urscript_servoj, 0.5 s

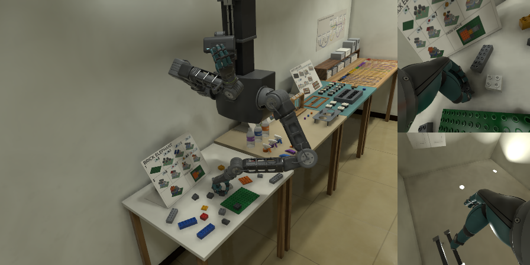R joints 127 -7 -97 93 -25 -96 -31, 396 159 1603, 11 -41 91, 63 73 25, 96, tips 15 -12 123, 21 106 124, 4 106 125, -13 107 122. L joints 4 40 -50 118 38 -53 -16, 316 58 781, -1 1 -100, -37 93 1, 29, tips 15 -22 124, 24 -65 126, 6 -66 125, -10 -40 66. Torso joints 401. Base. Camera 1350 999 1862, -62 -64 -44, -68 73 -11
servoj([2.2084, -0.1243, -1.6963, 1.6310, -0.4363, -1.6780, -0.5465]) # right
rq_move(0) # right
set_thumb([0.015, -0.012, 0.123]) # right
set_index([0.021, 0.106, 0.124]) # right
set_middle([0.004, 0.106, 0.125]) # right
set_ring([-0.013, 0.107, 0.122]) # right
servoj([0.0785, 0.6967, -0.8719, 2.0632, 0.6619, -0.9303, -0.2799]) # left
rq_move(179) # left
set_thumb([0.015, -0.022, 0.124]) # left
set_index([0.024, -0.065, 0.126]) # left
set_middle([0.006, -0.066, 0.125]) # left
set_ring([-0.010, -0.040, 0.066]) # left
set_torso([0.401])
set_base([0.000, 0.000, 0.0000])

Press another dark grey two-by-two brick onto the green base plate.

servoj([0.1960, 0.8032, -0.8566, 2.0694, 0.9532, -0.9687, -0.5054]) # left
rq_move(224) # left
set_thumb([0.017, -0.043, 0.119]) # left
set_index([0.023, -0.056, 0.122]) # left
set_middle([0.006, -0.057, 0.122]) # left
set_ring([-0.010, -0.041, 0.060]) # left
